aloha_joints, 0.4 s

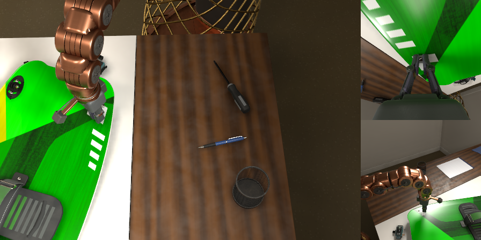R joints -13 31 -7 -3 -1 33 -156, 732 292 64, 0 0 -100, 5 -100 0, 9. Torso joints 589. Camera 954 839 1082, -32 -33 -89, -70 72 -1
[-0.234, 0.538, -0.119, -0.055, -0.013, 0.585, -2.728, 0.09, 0.589]

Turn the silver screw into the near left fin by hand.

[-0.331, 0.522, -0.052, -0.027, -0.005, 0.563, -2.234, 0.07, 0.589]
